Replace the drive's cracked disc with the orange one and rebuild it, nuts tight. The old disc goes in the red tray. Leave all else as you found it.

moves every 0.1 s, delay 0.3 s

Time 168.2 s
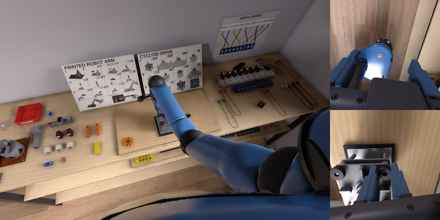C557 R491695377500600500450500586023e526637305 L363689216500600500482500598094e439652231 E485557

R500499501500442500500
R500499501500442500500
R500499501500441500500
R500499501500441500500
R499499501500441501500
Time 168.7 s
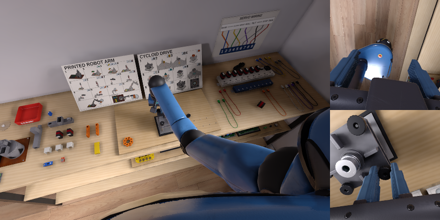C557 R491695377500600500400500493023e526637305 L363689216500600500482500598094e439652231 E485557

R499499501500441500500
R499499501500441500500
R499499500500441500500
R499499500500442500500
R499499500499442500500
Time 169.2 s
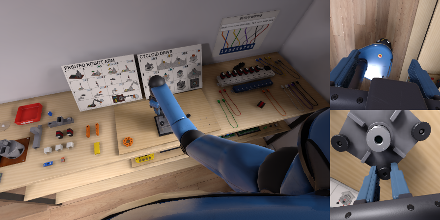C557 R491695377500600500464500407023e526637305 L363689216500600500482500598094e439652231 E485557

R499499500499441500500
R499499500500441500500
R499499500500441500500
R499499500500441500500
R499499499500442500500
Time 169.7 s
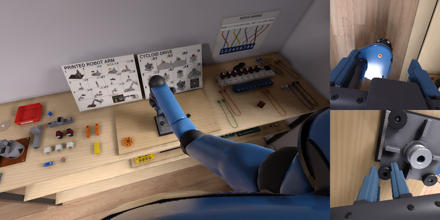C557 R491695377500600500568500427023e527637305 L363689216500600500482500598094e439652231 E485557

R499499499500446500510
R500499499500466500507
R500499499500488500500
hold
hold
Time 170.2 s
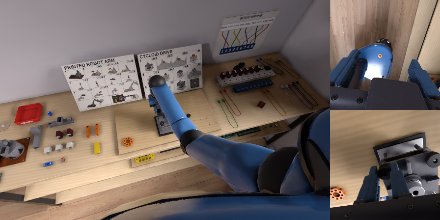C557 R491695377500600500598500522023e527637305 L363689216500600500482500598094e439652230 E485557

hold
hold
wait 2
R500500500500525500500
R500500500500550500500
R500500500500557500500
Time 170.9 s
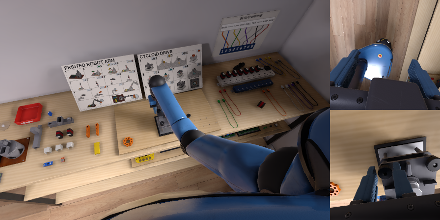C557 R491695377500600500596500526030e527637305 L363689216500600500482500598094e439652231 E485557

R500500500500558500500
R500500500500559500500
R500499500500559500500
R500499500500558500500
R500500500499558500500
